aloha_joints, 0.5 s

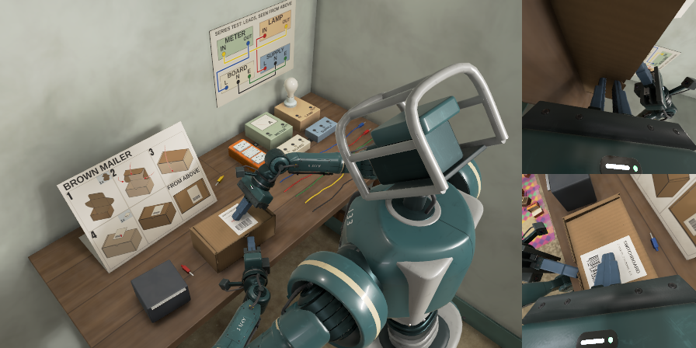R joints 51 25 -58 94 -112 63 -20, 507 17 108, 21 64 -74, 95 -30 1, 0. L joints 32 48 -82 114 -62 -28 19, 429 41 64, 72 -68 -14, 11 -9 99, 13. Torso joints 401. Base. Camera -137 601 1072, 50 -54 -68, -74 -67 -2
[0.559, 0.837, -1.425, 1.989, -1.088, -0.483, 0.324, 0.12, 0.892, 0.442, -1.007, 1.643, -1.946, 1.102, -0.348, 0.00, 0.401, 0.000, 0.000, 0.000]

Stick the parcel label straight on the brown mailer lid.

[0.563, 0.834, -1.426, 1.987, -1.081, -0.483, 0.320, 0.12, 0.847, 0.478, -1.028, 1.780, -2.005, 1.109, -0.244, 0.00, 0.401, 0.000, 0.000, 0.000]
